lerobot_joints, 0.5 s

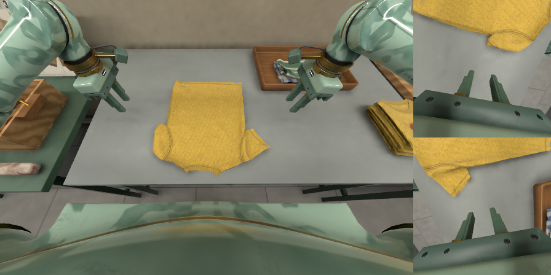R joints 81 60 -64 115 129 -120 4, 459 -273 931, 0 10 -100, 100 0 0, 36. L joints 68 54 -47 114 134 -136 14, 461 265 932, -1 -10 -99, -100 0 1, 36. Torso joints 256. Base. Head 0 63. Camera 165 0 1270, 45 0 -89, 0 -100 0
{"right_j1.pos": 80.8, "right_j2.pos": 59.9, "right_j3.pos": -63.8, "right_j4.pos": 115.0, "right_j5.pos": 128.6, "right_j6.pos": -120.2, "right_j7.pos": 4.0, "right_grip.pos": 32, "left_j1.pos": 68.1, "left_j2.pos": 53.6, "left_j3.pos": -46.8, "left_j4.pos": 114.5, "left_j5.pos": 133.5, "left_j6.pos": -136.0, "left_j7.pos": 13.6, "left_grip.pos": 33, "t1.pos": 255.9, "forward.pos": 0.0, "left.pos": 0.0, "turn_left.pos": 0.0, "pan.pos": 0.0, "tilt.pos": 62.9}

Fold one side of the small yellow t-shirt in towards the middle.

{"right_j1.pos": 80.8, "right_j2.pos": 60.0, "right_j3.pos": -63.8, "right_j4.pos": 115.2, "right_j5.pos": 128.6, "right_j6.pos": -120.2, "right_j7.pos": 4.2, "right_grip.pos": 32, "left_j1.pos": 68.0, "left_j2.pos": 53.8, "left_j3.pos": -46.8, "left_j4.pos": 114.7, "left_j5.pos": 133.6, "left_j6.pos": -136.0, "left_j7.pos": 13.6, "left_grip.pos": 33, "t1.pos": 255.9, "forward.pos": 25.3, "left.pos": -1.9, "turn_left.pos": 0.0, "pan.pos": 0.0, "tilt.pos": 62.9}
